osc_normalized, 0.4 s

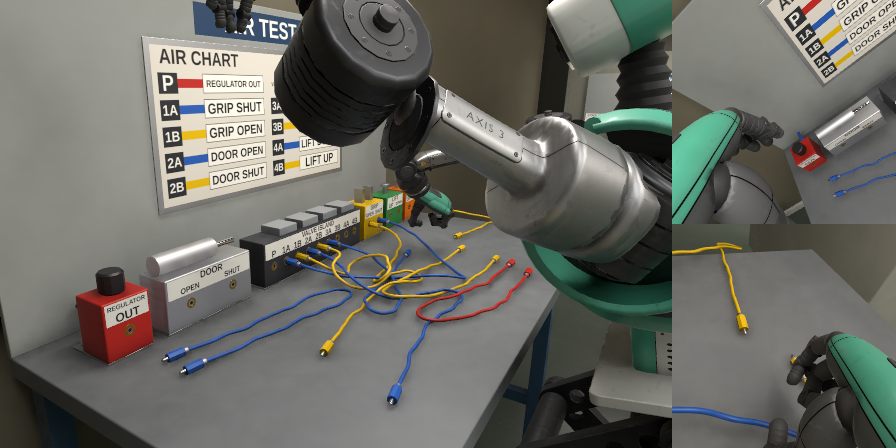R 512 -385 65, 27 -27 -93, -72 -69 -1, 20, tips 17 22 106, 17 72 107, 7 43 74, -10 40 66, -21 39 60. L 469 239 487, 0 0 -100, -100 0 0, 96, tips 15 12 123, 21 -106 124, 4 -106 125, -13 -107 122, -28 -104 102. Base. Camera 37 737 404, 54 -80 -27, -83 -56 0

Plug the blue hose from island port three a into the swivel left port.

[0.032, 0.190, -0.012, 0.001, 0.006, -0.442, 0.57, 0.000, 0.000, 0.000, 0.000, 0.000, 0.000, 0.000, 0.000, 0.000, 0.000, 0.000, 0.000, 0.000, 0.000, 0.000, 0.000, 0.000, 0.000, 0.000, 0.000, 0.000, -1.00, 0.000, 0.000, 0.000, 0.000, 0.000, 0.000, 0.000, 0.000, 0.000, 0.000, 0.000, 0.000, 0.000, 0.000, 0.000, 0.000, 0.000, 0.000]
